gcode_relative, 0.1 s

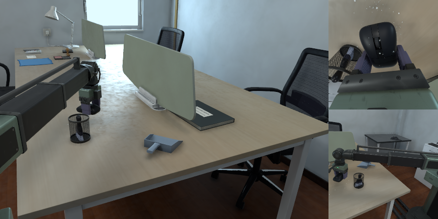R 782 -431 830, 0 1 -100, 67 -74 0, 62. Base. Camera -364 -197 1295, 82 -43 -37, -45 -89 4

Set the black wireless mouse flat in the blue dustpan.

G91 G1 X-2.3 Y-2.0 Z0.0 A0.0 B0.0 C0.0 S57.4
